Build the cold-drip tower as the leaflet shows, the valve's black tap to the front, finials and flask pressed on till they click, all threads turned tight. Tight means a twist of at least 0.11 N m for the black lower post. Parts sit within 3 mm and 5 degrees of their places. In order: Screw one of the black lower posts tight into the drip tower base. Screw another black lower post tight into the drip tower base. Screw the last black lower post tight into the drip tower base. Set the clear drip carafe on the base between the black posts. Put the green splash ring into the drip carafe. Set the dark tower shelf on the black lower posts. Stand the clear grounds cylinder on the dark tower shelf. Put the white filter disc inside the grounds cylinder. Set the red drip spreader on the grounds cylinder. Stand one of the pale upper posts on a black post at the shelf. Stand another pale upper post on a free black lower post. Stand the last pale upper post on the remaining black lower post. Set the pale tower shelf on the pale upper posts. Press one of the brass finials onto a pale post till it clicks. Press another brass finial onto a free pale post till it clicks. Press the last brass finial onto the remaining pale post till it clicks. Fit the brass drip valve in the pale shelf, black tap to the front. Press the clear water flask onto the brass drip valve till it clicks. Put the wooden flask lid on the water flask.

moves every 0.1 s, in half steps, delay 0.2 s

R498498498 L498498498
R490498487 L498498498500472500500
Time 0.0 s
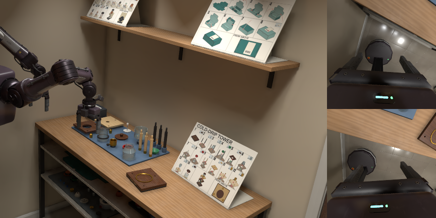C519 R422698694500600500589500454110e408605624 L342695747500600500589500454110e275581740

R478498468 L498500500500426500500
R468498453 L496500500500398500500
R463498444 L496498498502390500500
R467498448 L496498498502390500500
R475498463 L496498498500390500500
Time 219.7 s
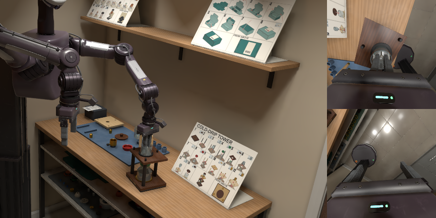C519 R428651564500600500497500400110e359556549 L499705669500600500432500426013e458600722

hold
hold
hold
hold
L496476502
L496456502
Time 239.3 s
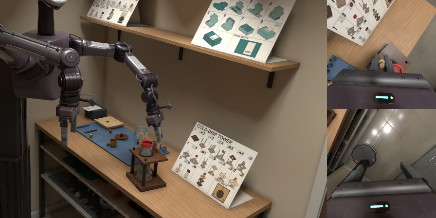C519 R428651564500600500497500400110e359557549 L516694677533594488466500406016e454603744

hold
hold
hold
L498500502
hold
hold
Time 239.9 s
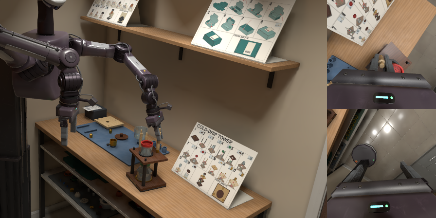C519 R428651564500600500497500400110e359557549 L516694677533594488466500406016e454603744

hold
L496498502
hold
L498498502
hold
L498498502500500500513
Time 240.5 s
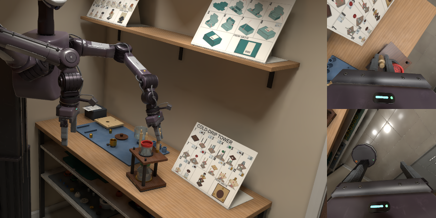C519 R428651564500600500497500400110e359557549 L516694677533594488466500406016e454603744

hold
hold
hold
hold
hold
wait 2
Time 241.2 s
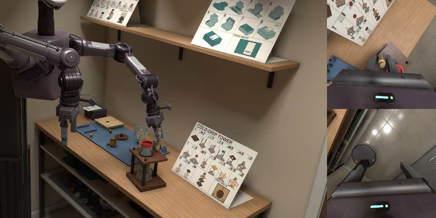C519 R428651564500600500497500400110e359557549 L516694677533594488466500406029e454603744

hold
hold
L496478502
L496454502
L498432502
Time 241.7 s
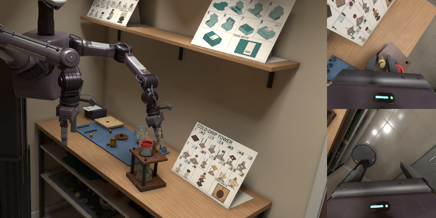C519 R428651564500600500497500400110e359557549 L516693677533594488466500406029e454602745

L497422504500500500505
L495432511
L492452519502498504500e497470504
L487482544503496508500
L480506571503492510500
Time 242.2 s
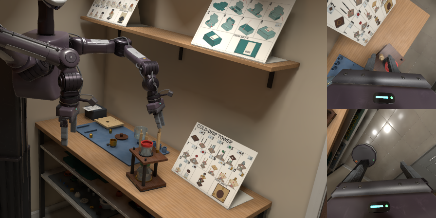C519 R428651564500600500497500400110e358557550 L515676679532594489466500406034e453594748

L477528589503490512500
L473542594503490512500
L471550594503490512500e477516543
L473552592504492514500e478514537
L475554590504492514500e480516531
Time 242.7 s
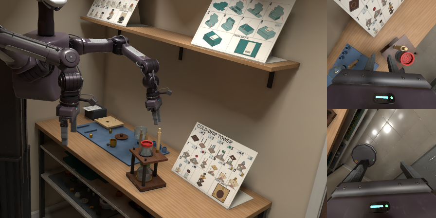C519 R428651565500600500497500400110e358557549 L509683701523597494475500403034e447597760

L473556590501490512500e480518531
L475554590501490512500
L473556592504490514500
L472554588501490512500
L474552586501490512500
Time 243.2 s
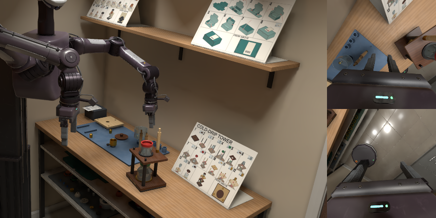C519 R428651564500600500497500400110e359557549 L503699726511599498483500401034e441601769

L477546577501492512500
L480540565501494510500
L486528548501494506500
L490518531500496504500
L494508515
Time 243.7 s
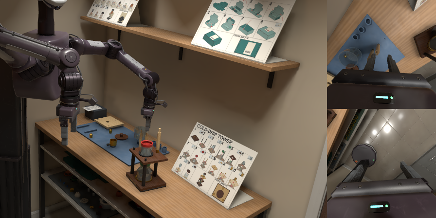C519 R428651565500600500497500400110e359557549 L498711745501600499491500400034e437606773

L497500504
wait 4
L498500498
hold
hold
hold
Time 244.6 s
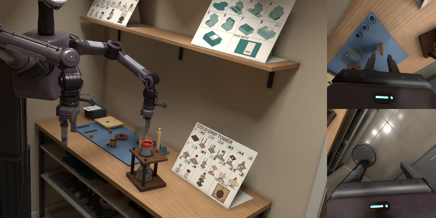C519 R428651565500600500497500400110e359557549 L497712747500600500491500400034e437607773

L498514500
L496530500e510510487
L496548500e516518480
L498558500
L498560500
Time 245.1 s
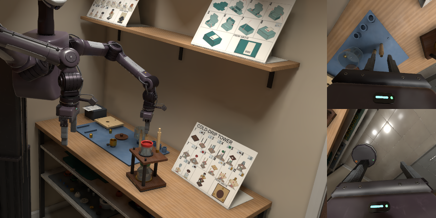C519 R428651565500600500497500400110e359557549 L497717747500600500491500400034e438608772

L498552500
L498538500
L498524500
L498512502
hold
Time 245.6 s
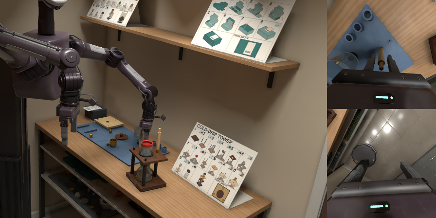C519 R428651565500600500497500400110e359557549 L497732747500600500491500400034e441616766

hold
L498498500502500500466
hold
L498498498500500500500
L498498500
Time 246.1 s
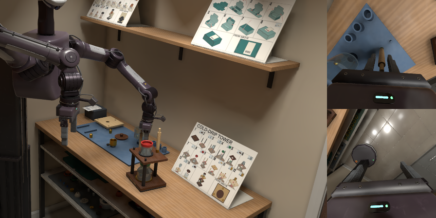C519 R428651565500600500497500400110e359557549 L497732747500600500491500400034e441617765

hold
hold
hold
hold
L498474500
L498446496
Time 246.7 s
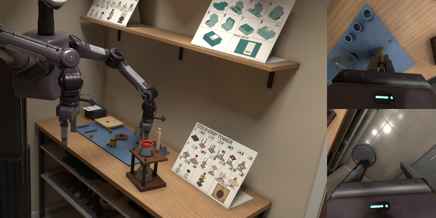C519 R428651565500600500497500400110e359557549 L497732747500600500491500400016e441617765

L497424478500504500500
L497414458500508500500e505456507
L499414440500512500500
L499420424500516500500
L500428415500518500500
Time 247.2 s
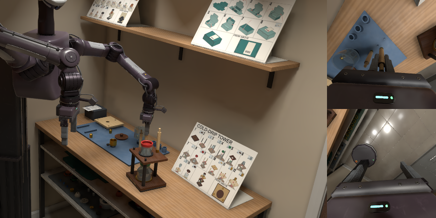C519 R428651565500600500497500400110e359557549 L497715741501600500487500401016e439609770

L501434411500518502500
L501438409500518502500e535476455
L501440407500518500500e534470452
L501440407500518500500e535454443
L499442405500518500500e534440433
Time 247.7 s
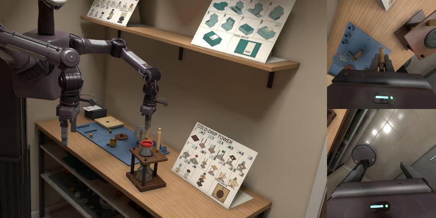C519 R428651564500600500497500400110e359557549 L498695714500600500469500405016e447599761

L501442407500518500500e530446430
L501442407498518500500e525452426
L501442407498518500500e521458425
L501444407500518500500e516458417
L501448407500520500500e512462412
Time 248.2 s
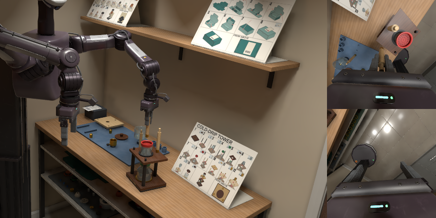C519 R428651564500600500497500400110e359556549 L498679687500600500453500412016e454585742

L501454405500520500500e507470408
L501470405500520500500e505488409
L501492407498518500500e503504409
L501524423498514500500
L499552444500512498500
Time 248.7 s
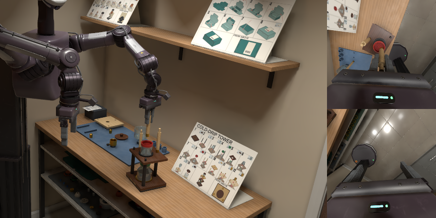C519 R428651564500600500497500400110e359556549 L499669661500600500438500422016e456578718

L500570466500508498500
L500572484498504498500
L498558496
L496538500
L496518502500500500500
